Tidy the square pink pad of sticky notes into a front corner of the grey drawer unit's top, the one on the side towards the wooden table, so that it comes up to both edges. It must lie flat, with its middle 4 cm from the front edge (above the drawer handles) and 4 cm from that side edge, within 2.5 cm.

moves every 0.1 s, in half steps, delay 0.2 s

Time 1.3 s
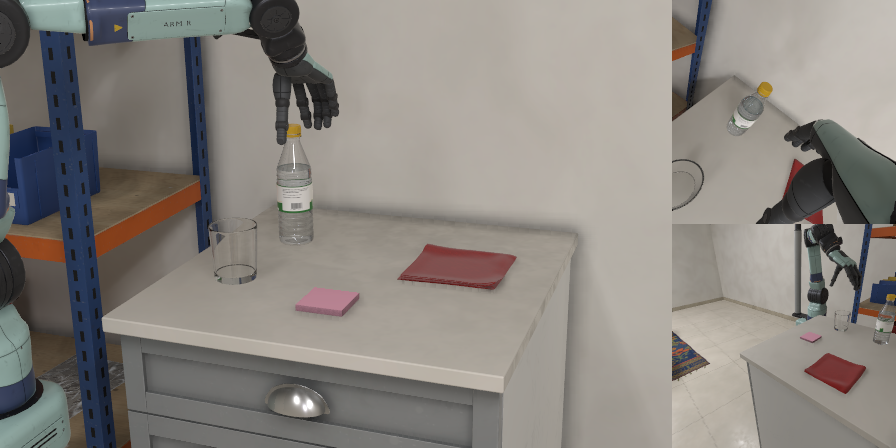C518 R481588639500600500537500593096t515488623i521606624m504606625r487607622l472604602e384537580

hold
R502506496500506500500
R503514493500512500500
R504524484502524501500
R506536479502536501500
R509544471502544501500
R511554468503548499500
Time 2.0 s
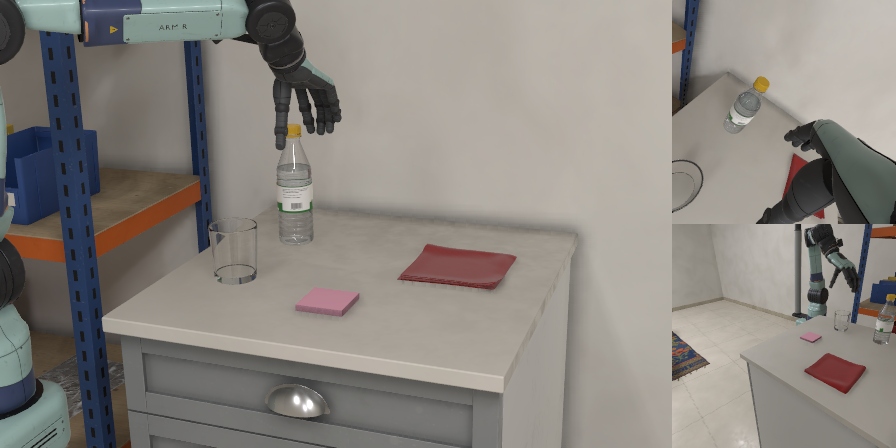C518 R481591637500600501547500588096t515488623i521606624m504606625r487607622l472604602e381536581

R513560462503548499500
R511564461503548499500
R514568460502548501500
R512568460502548501500
R515568458502550501500
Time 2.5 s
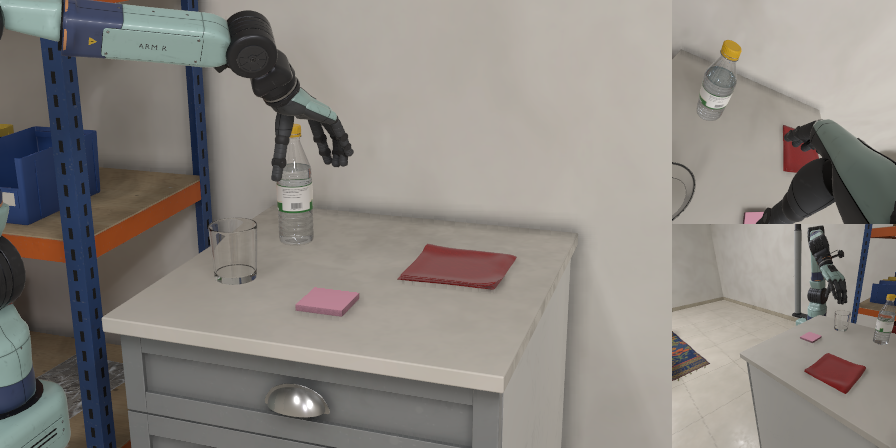C518 R484603630500600503574498567096t515488623i521606624m504606625r487607622l472604602e375535583

R512568460503550499500
R514568460503548499500
R512568460503548499500
R514568460502548501500
R512568460502548501500
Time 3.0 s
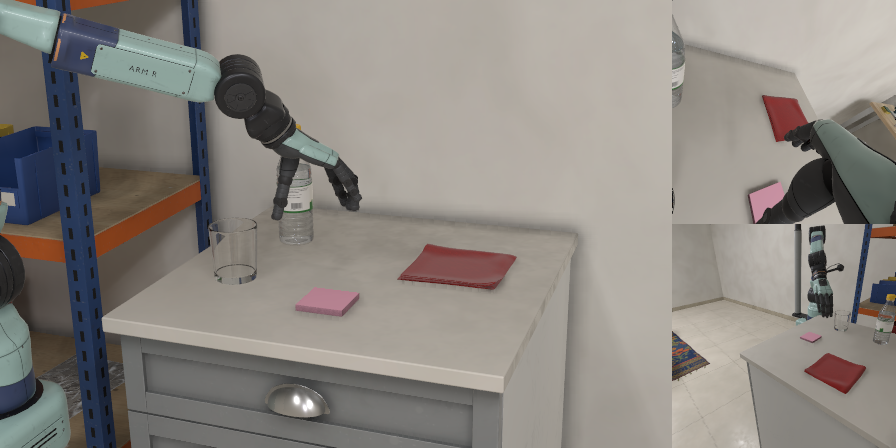C518 R487618622501600505593498537096t515488623i521606624m504606625r487607622l472604602e375535584

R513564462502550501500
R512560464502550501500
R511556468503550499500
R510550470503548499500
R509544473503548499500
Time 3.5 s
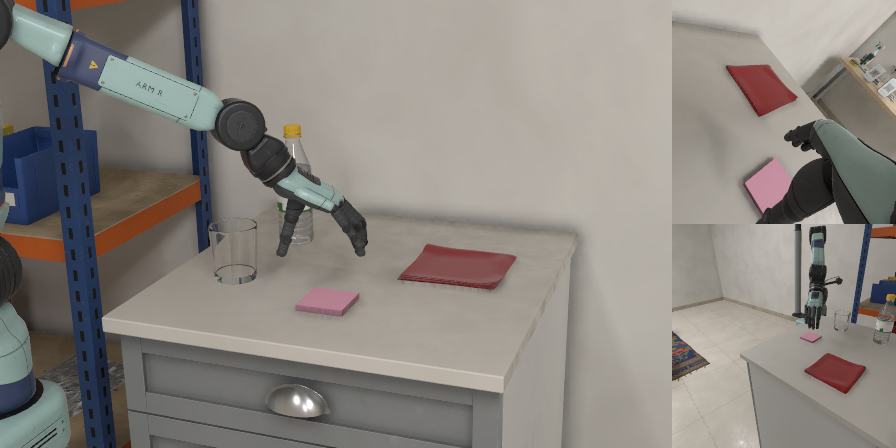C518 R490631614502600506600498502096t515488623i521606624m504606625r487607622l472604602e379535587

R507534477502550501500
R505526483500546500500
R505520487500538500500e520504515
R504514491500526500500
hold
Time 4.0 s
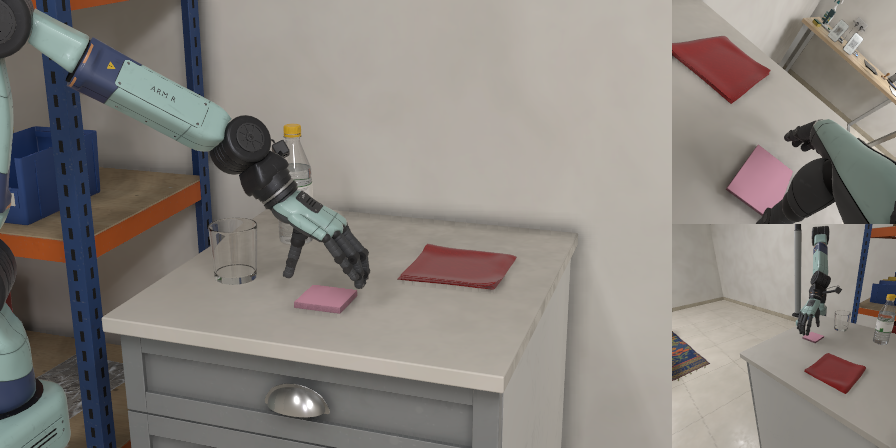C518 R491638609504600506595498469096t515488623i521606624m504606625r487607622l472604602e384536592

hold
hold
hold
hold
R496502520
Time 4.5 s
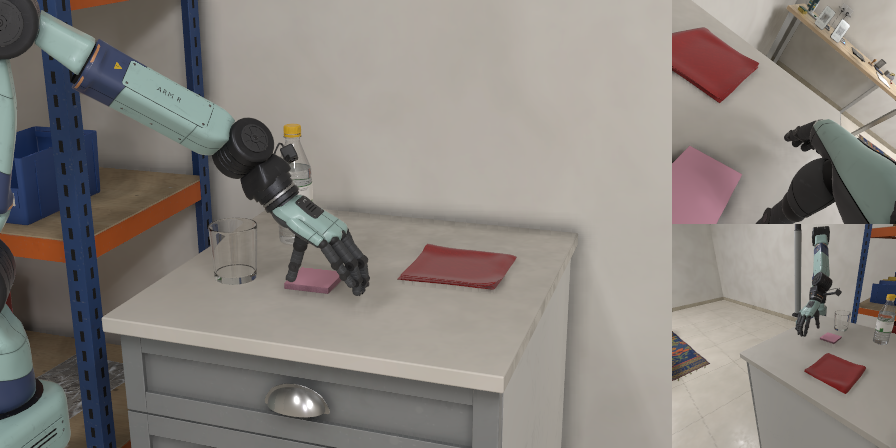C518 R491639609504600506593498463096t515488623i521606624m504606625r487607622l472604602e385537592

R492504542
R484506571
R479506589501498498500
R478506592
R480506587
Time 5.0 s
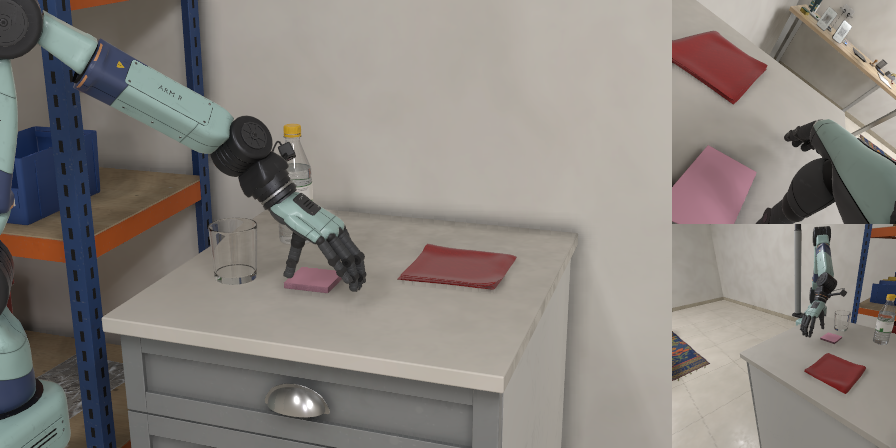C518 R489640618504600506593498464096t515488623i521606624m504606625r487607622l472604602e385537594

R483506569
R488504551
R492504529
R497502514
hold
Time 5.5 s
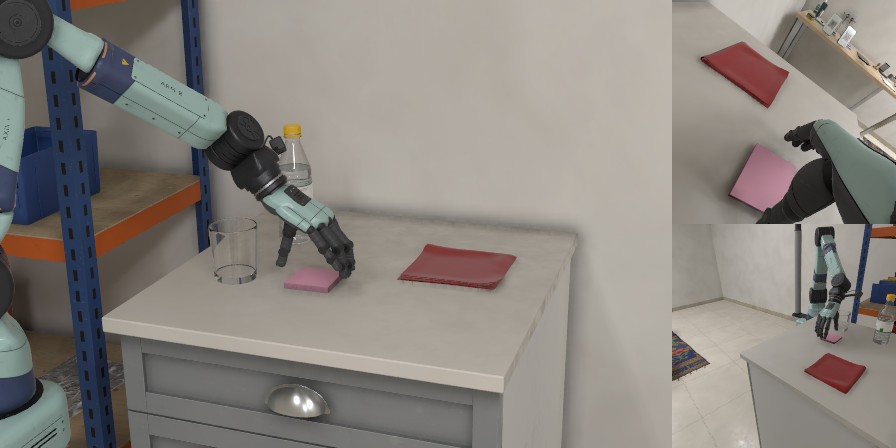C518 R486641632505600506593498464096t515488623i521606624m504606625r487607622l472604602e386537598

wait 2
R501504498
R501508498499498502500
R501512498
R501514498
R500514500
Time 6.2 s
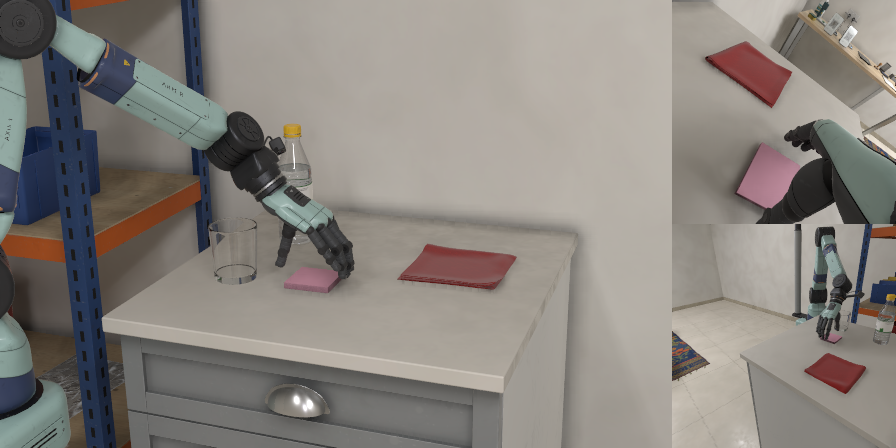C518 R486642632504600506594498465096t515488623i521606624m504606625r487607622l472604602e387538598

R500514500
R500514500
R500514500
R500512500
R500510500
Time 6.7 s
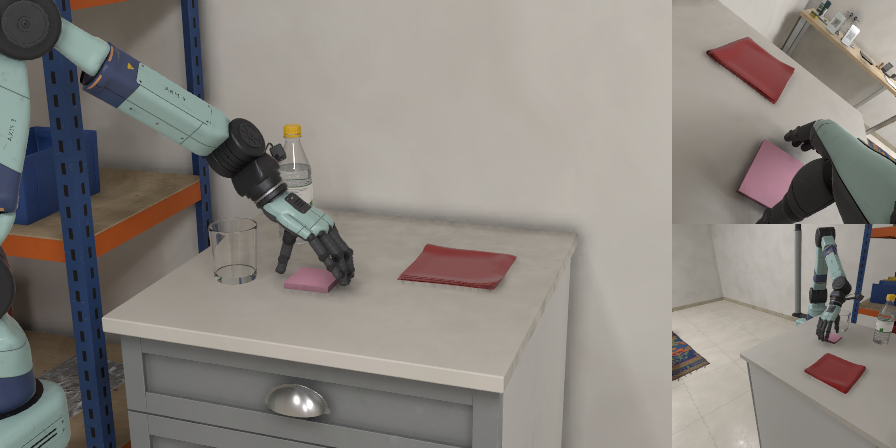C518 R486645632504600506594498465096t515488623i521606624m504606625r487607622l472604602e389538599

R500508500
R500508500
R500508500
R500500500
hold
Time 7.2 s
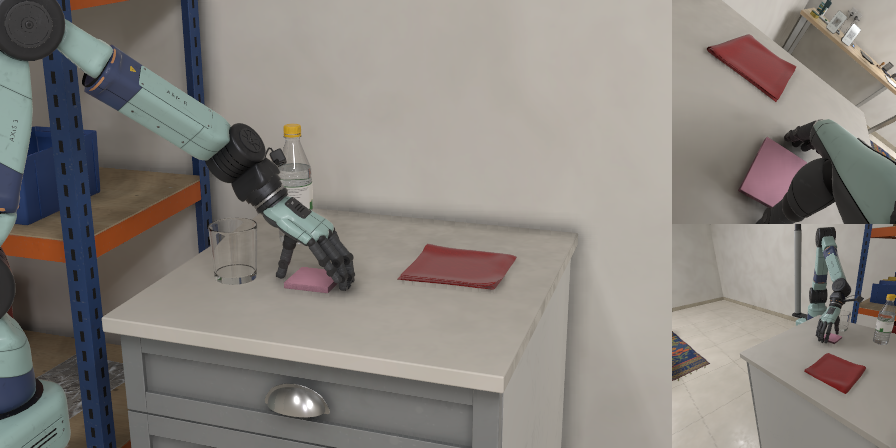C518 R486647632504600506594498465096t515488623i521606624m504606625r487607622l472604602e389538600

hold
hold
hold
hold
Rt500501500i500499500m500498500r500499500l500499500
Rt500512501i500488501m500488500r500488500l500491505
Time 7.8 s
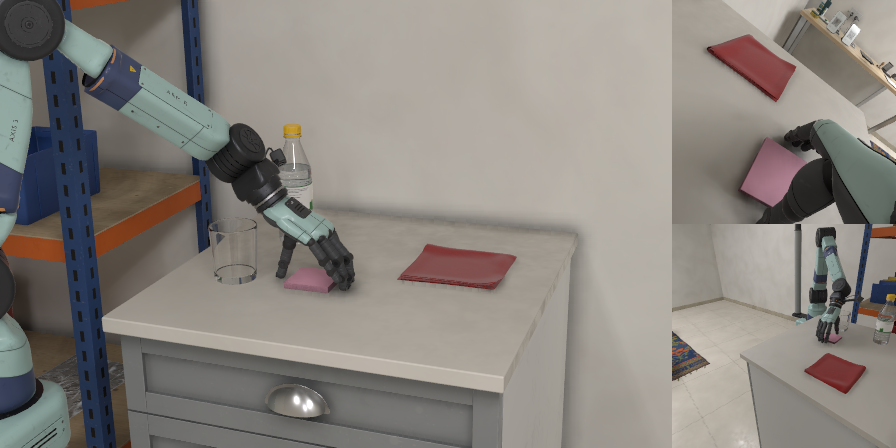C518 R486647632504600506594498465096t515488623i521606624m504606625r487607622l472604602e389538600

Rt500511501i500487501l500492504
Rt500515500i500487500m500488500r500489500
Rt500512500i500489500m500488500r500488500l501490504
Rt500506500i500495500m500489500r500490500l500494502
Rt500501500i500499500m500495500r500495500l500494501
Rt499510500i500497500m500501500r500501500
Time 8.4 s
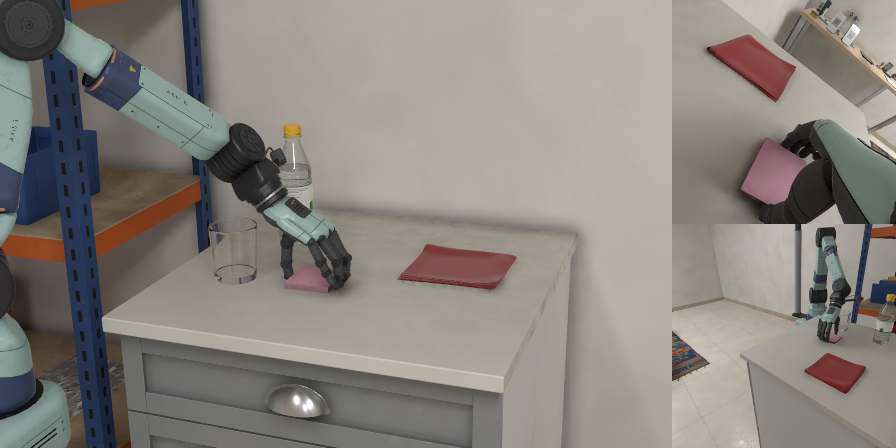C518 R486647632504600506594498465073t515503624i521590625m504591625r487590622l473591609e389538600

Rt499520500i500493500m500500501r501500500
Rt500528498i500489500m500497500r500499500
Rt501527498i500487500m500495500
R500502500m500494499
Rt501525498
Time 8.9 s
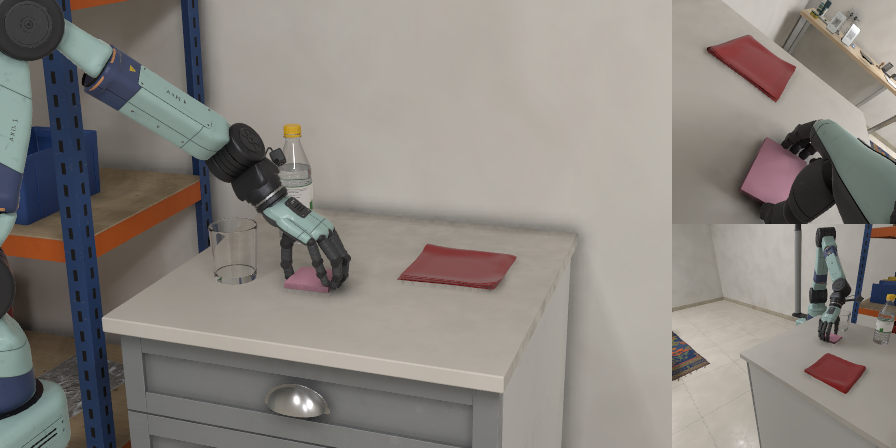C518 R486647632504600506594498465071t515505624i521590625m504591625r487591622l473583611e389538600

R500496500r500496500
R500488500
R500474500
R500458500
R499460502
R499472502
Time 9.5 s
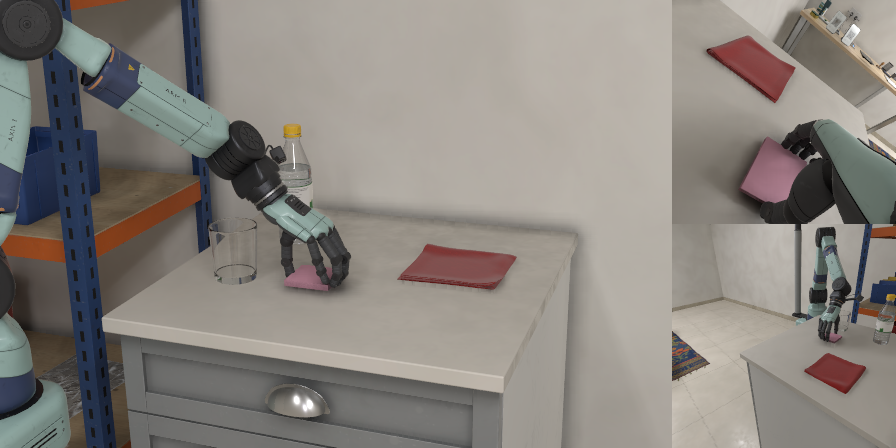C518 R486644632504600506594498465071t515505624i521590625m504591625r487591622l473583611e387538599

hold
hold
hold
R503498497
R514494482
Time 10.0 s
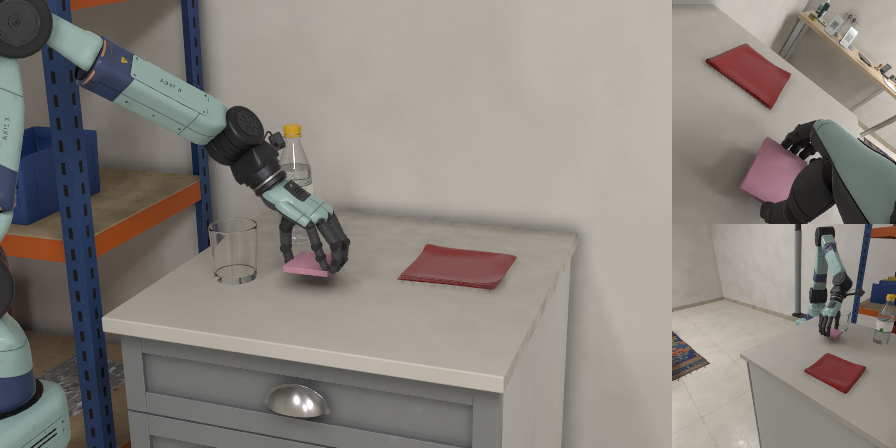C518 R486640632504600506594498465071t515505624i521590625m504591625r487591622l473583611e386537598

R528490462
R548488435
R562488415
R575492401
R579494396
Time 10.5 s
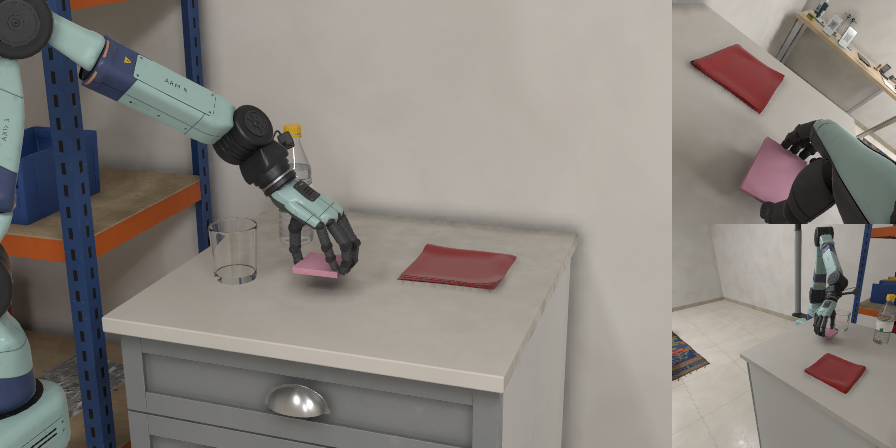C518 R492638623504600506594499465071t515505624i521590625m504591625r487591622l473583611e388538596

R580498392
R581498390500502500500e553516465
R581498390e555520460
R581500390e557524454
R580500392
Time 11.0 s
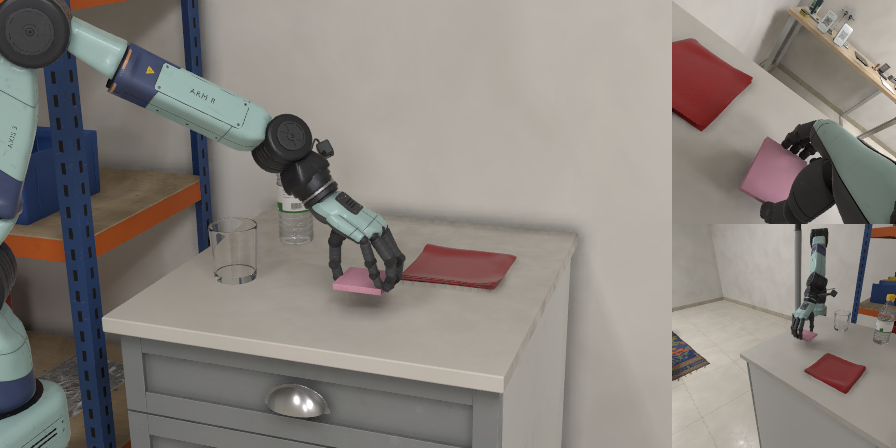C518 R509637601503600506594499465071t515505624i521590625m504591625r487591622l473584611e398541590

R580500392
R580500392
R581500390
R581500390
R580502392
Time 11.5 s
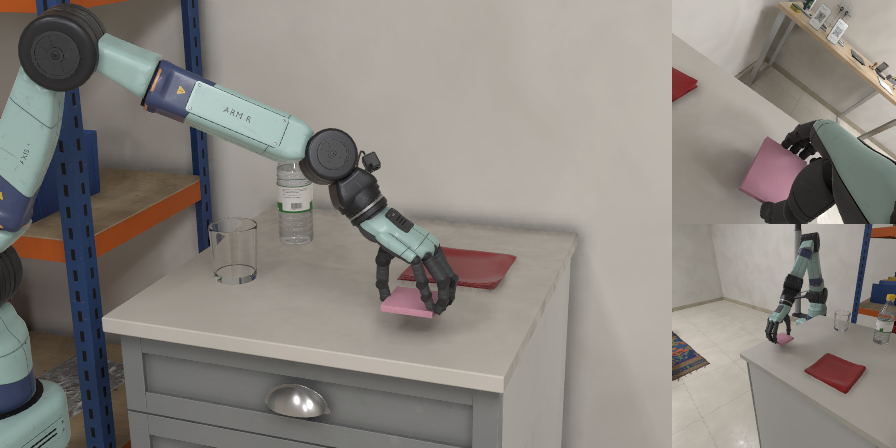C518 R526637579503600506594499465071t515505624i521590625m504591625r487591622l473584611e410547580

R574512403
R565524414e552552446
R548538435t500525498i499486500m500494500r501496500l499503499
R531546454
R519542475
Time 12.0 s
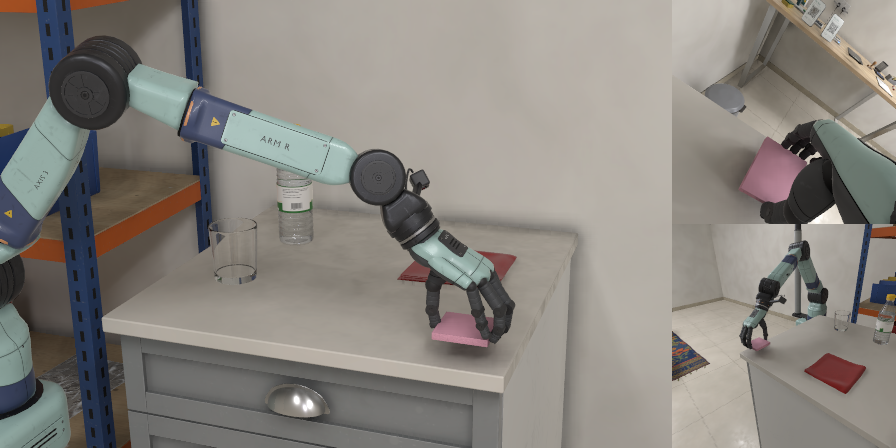C518 R541641560503600506594499465071t515505624i521590625m504591625r487591622l473584611e422558569

R509534489
R505518493
hold
hold
R500502500
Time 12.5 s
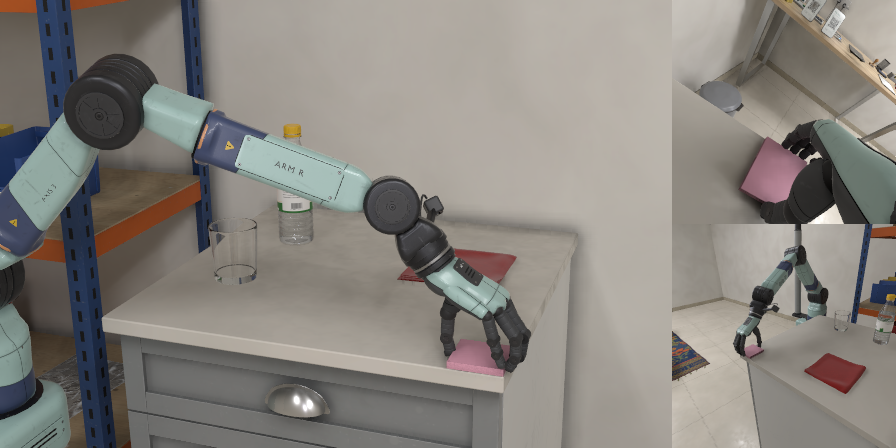C518 R544647556504600506594499465071t515505624i521590625m504591625r488591622l473583611e426561567

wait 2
Rt500512500i500493500m500497500r500498500l500502500
Rt501500500i500499500m500499500r500499500l500501500
Rt500498500i500502500m500502500r500502500l500502500
Rt500496500i500504500m500504500r500505500l500503499
Rt500491500i500508500m500509500r500509500l500508497
Rm500507500r500506500l499511496
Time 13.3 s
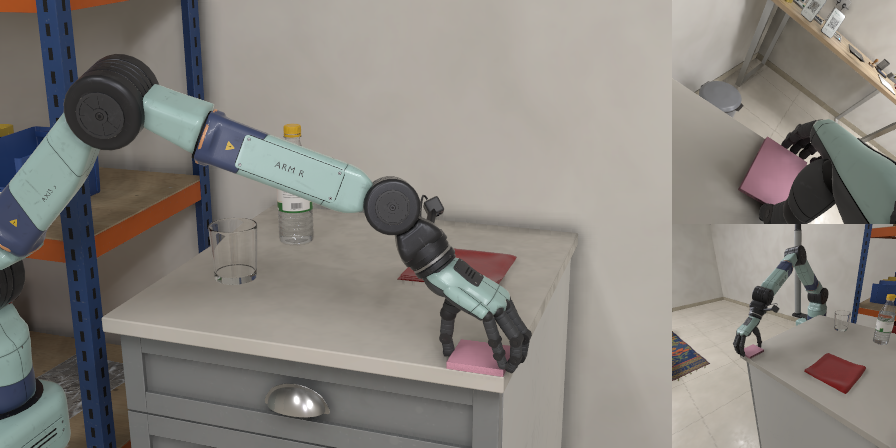C518 R544647556504600506593499465076t515502624i521592625m504593625r488593622l473584611e426561567

Rt500493500i500503500m500502500r500502500
hold
R500492500t500489497i500507499m500507500r500507500l499510496
R500478500r500509500l500509496
R497456501r500507500
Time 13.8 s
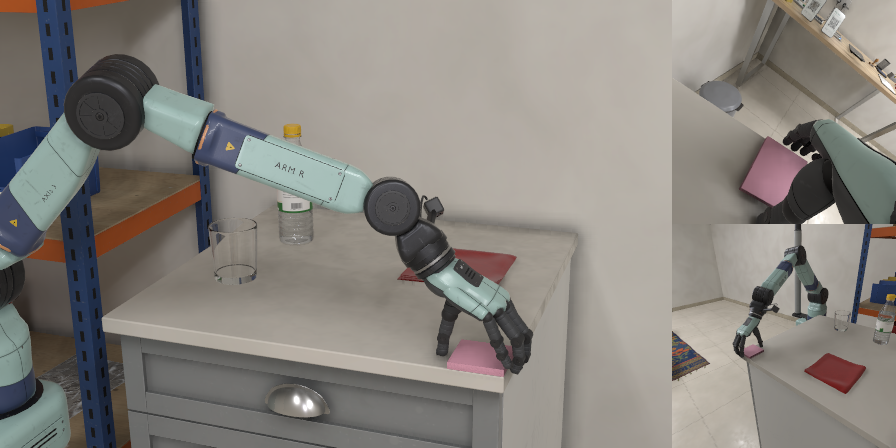C518 R544647556503600506593499465093t515492624i521600625m504599625r488599622l473593608e426561567

R493432501t500500501r500503500l499507496
R481416505t500503501
R466406510
R452412513
R446426517
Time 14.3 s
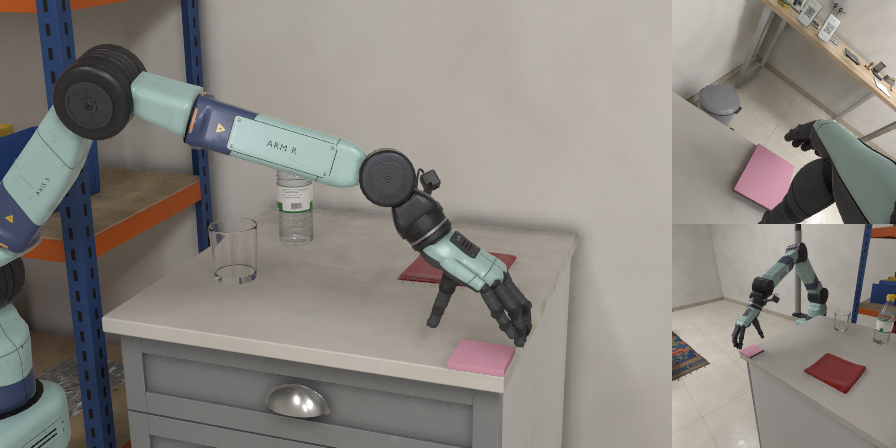C518 R541633557504600506593499464096t515486622i521606624m504606625r487607622l473601604e420556568

R446444515500500500500
R456460512
R468474509e467480502
R483486504
hold
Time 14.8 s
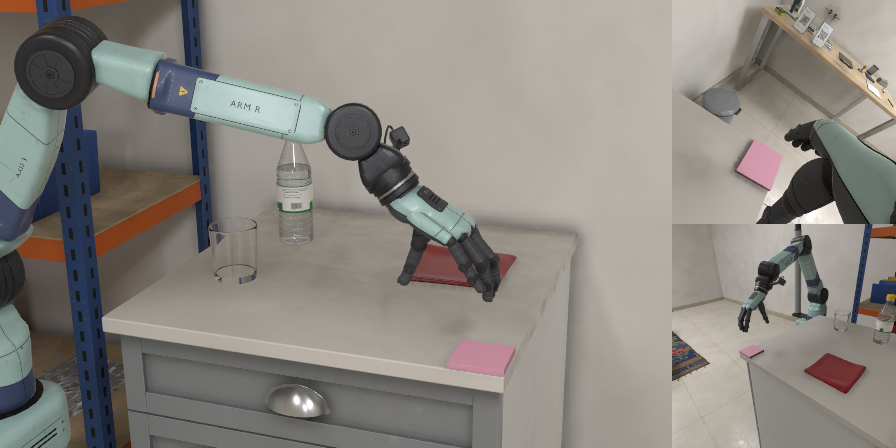C518 R531622560504600506593498464096t515487622i521606624m504606625r487607622l472602604e409548570

hold
hold
hold
hold
hold
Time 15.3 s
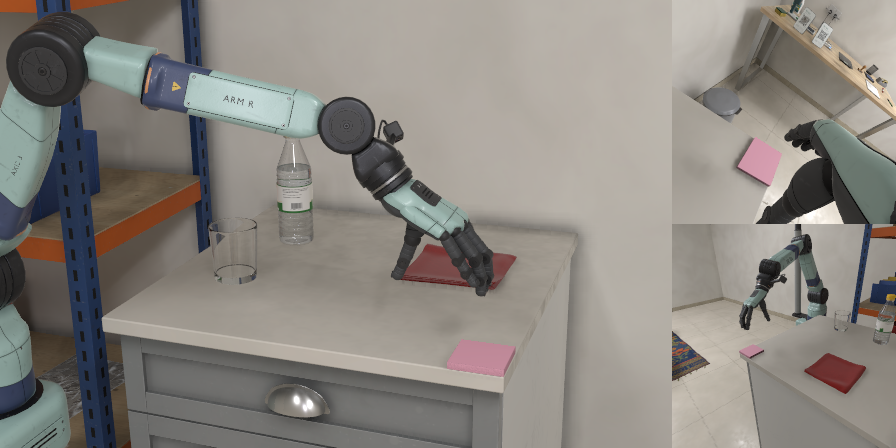C518 R530621560504600506593498464096t515487622i521606624m504606625r487607622l472602604e408548570

hold
hold
hold
hold
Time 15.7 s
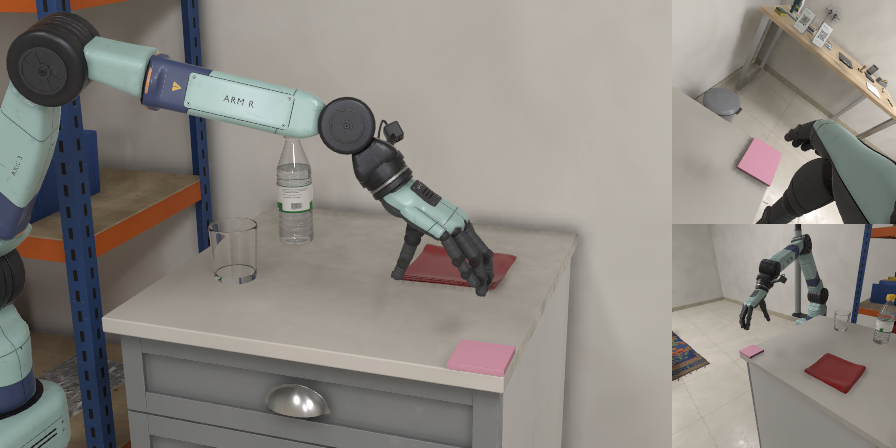C518 R530621560504600506593499464096t515487622i521606624m504606625r487607622l472602603e408548570

hold
hold
hold
hold
hold
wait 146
done
